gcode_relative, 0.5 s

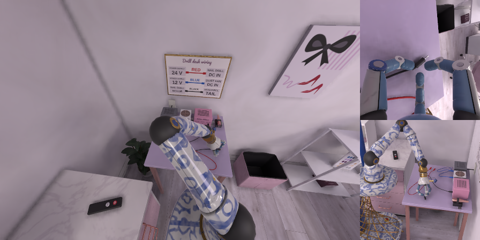R 465 -75 22, 14 -48 -87, -70 -67 26, 22, tips 0 -21 132, 16 9 131, -16 9 132. Base. Head 4 46. Camera 21 156 743, 70 4 -72, 6 -100 0

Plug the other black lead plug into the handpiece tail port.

G91 G1 X2.1 Y-5.4 Z-8.0 A0.0 B0.1 C-0.5 S23.9
M100 (thumb) 0.0 1.6 0.1
M100 (index) 2.2 1.0 1.2
M100 (middle) -2.2 1.1 1.2
